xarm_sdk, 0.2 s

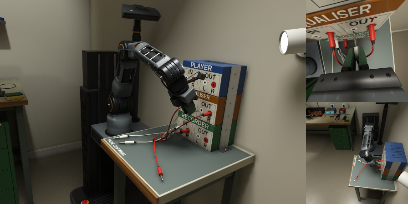R 518 68 172, 1 57 -82, 100 -1 1, 12. Base. Camera 1089 -533 431, -77 57 -28, 58 81 6
arm.set_servo_cartesian([518.0, 67.6, 171.5, 179.5, -35.0, 89.6])
arm.set_gripper_position(110)
base.move(0.0, 0.0, 0.0)

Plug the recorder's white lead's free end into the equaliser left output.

arm.set_servo_cartesian([519.3, 72.6, 172.4, 179.6, -35.5, 89.5])
arm.set_gripper_position(2)
